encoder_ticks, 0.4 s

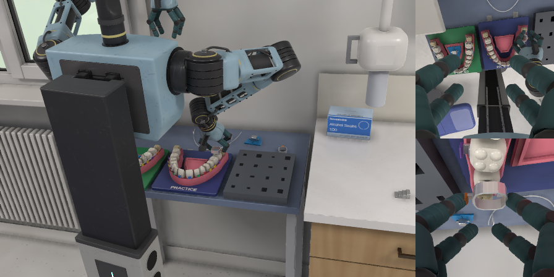R joints 83 31 -131 124 -155 71 -151, 390 -113 93, 52 -1 -86, 2 100 0, 38, tips 18 -26 131, 19 28 131, -19 15 128, -19 -15 128. L joints 116 25 -86 91 -66 104 -20, 432 62 480, 0 0 -100, 0 -100 0, 50, tips 19 33 131, 19 -33 131, -19 -33 131, -19 33 131. Torso joints 853. Base. Camera -851 -679 913, 78 38 -50, 40 -91 -8
2994,2406,563,3455,281,2854,328,38,18,-26,131,19,28,131,-19,15,128,-19,-15,128,3365,2333,1074,3083,1299,3234,1819,50,19,33,131,19,-33,131,-19,-33,131,-19,33,131,853,0,0,2048

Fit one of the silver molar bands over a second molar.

2994,2408,562,3452,280,2849,327,23,18,-17,129,19,15,128,-19,16,128,-19,-16,128,3365,2333,1074,3083,1299,3234,1820,50,19,33,131,19,-33,131,-19,-33,131,-19,33,131,853,0,0,2048
